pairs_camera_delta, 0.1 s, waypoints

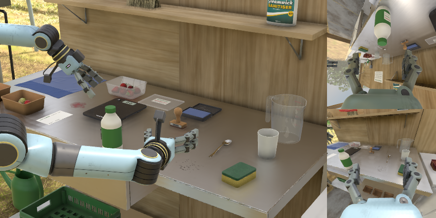R 25 67 1385, 29 -28 91, 96 9 -28, 104. L -219 -61 1682, 65 71 28, 0 -37 93, 104. Camera 791, -1 -93 -37

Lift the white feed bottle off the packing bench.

R: position x=+0 y=+12 z=+4 rotation rx=-0.1 ry=+0.0 rz=+0.1 | L: position x=+0 y=+12 z=+4
